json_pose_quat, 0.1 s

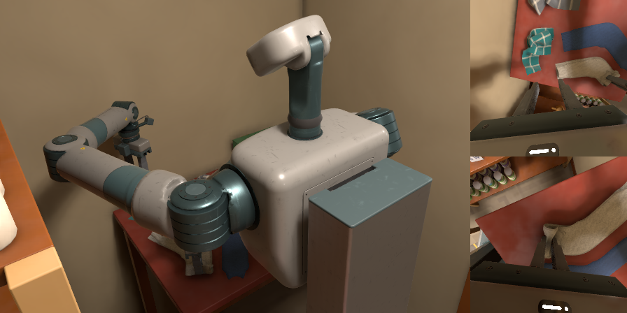R 419 111 20, 9 -5 -100, 85 -51 10, 14. L 730 144 211, 0 0 -100, -93 -37 0, 52. Base. Camera -480 497 980, 74 -45 -50, -56 -83 -7
{"right": {"position": [0.419, 0.111, 0.020], "rotation": [0.042, 0.870, 0.491, 0.026], "gripper": 0.014}, "left": {"position": [0.730, 0.144, 0.211], "rotation": [0.001, 0.829, -0.560, 0.002], "gripper": 0.052}, "base": [0.000, 0.000, 0.000]}

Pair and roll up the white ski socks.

{"right": {"position": [0.423, 0.109, 0.018], "rotation": [0.036, 0.870, 0.491, 0.020], "gripper": 0.008}}
